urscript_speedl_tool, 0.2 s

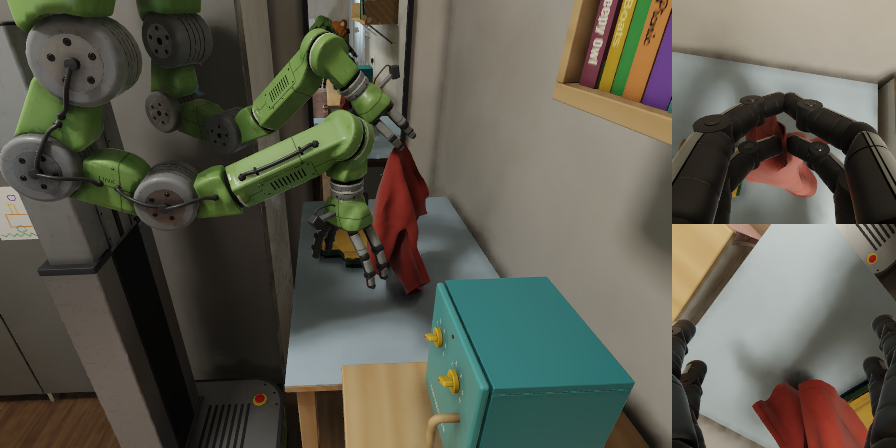R 13 444 654, 0 100 0, -72 0 70, 126, tips 18 -74 147, 18 74 147, -18 74 147, -18 -74 147. L 145 261 870, 68 72 12, 18 0 -98, 0, tips 19 4 147, 18 -5 147, -18 -7 144, -18 9 145. Base. Camera 1444, -1 48 88, 100 2 0

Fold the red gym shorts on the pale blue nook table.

speedl(in_tool([0.000, 0.000, 0.000, 0.00, 0.00, 0.00]), a=5) # right
rq_move(0) # right
set_thumb([0.000, 0.000, 0.000]) # right
set_index([0.000, 0.000, 0.000]) # right
set_middle([0.000, 0.000, 0.000]) # right
set_ring([0.000, 0.000, 0.000]) # right
speedl(in_tool([0.086, 0.008, -0.063, -0.29, 0.45, 0.27]), a=5) # left
rq_move(255) # left
set_thumb([0.000, 0.000, 0.000]) # left
set_index([0.000, 0.000, 0.000]) # left
set_middle([0.000, 0.000, 0.000]) # left
set_ring([0.000, 0.000, 0.000]) # left
set_base([0.000, 0.000, 0.00])
